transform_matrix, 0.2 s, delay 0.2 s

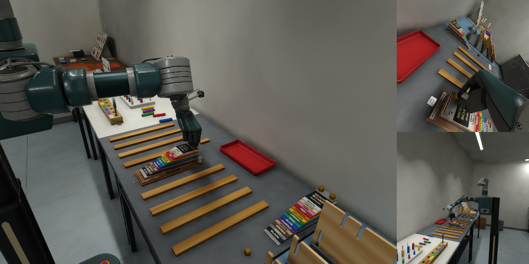R 542 -99 97, -1 -1 -100, -2 -100 1, 1, tips 11 34 125, 17 56 126, 7 44 74, -10 41 66, -21 40 60. Base. Camera 119 -808 598, 47 74 -47, 85 -53 0
matrix: 1.000 -0.015 -0.006 0.542 -0.015 -1.000 -0.010 -0.099 -0.006 0.010 -1.000 0.097; gripper: 0.001; thumb: 0.011 0.034 0.125; index: 0.017 0.056 0.126; middle: 0.007 0.044 0.074; ring: -0.010 0.041 0.066; little: -0.021 0.040 0.060
base: 0.000 0.000 0.000

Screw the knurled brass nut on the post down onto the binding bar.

matrix: 1.000 -0.017 -0.005 0.544 -0.017 -1.000 -0.009 -0.098 -0.005 0.009 -1.000 0.097; gripper: 0.010; thumb: 0.017 0.027 0.124; index: 0.015 0.063 0.126; middle: 0.007 0.044 0.073; little: -0.021 0.040 0.059
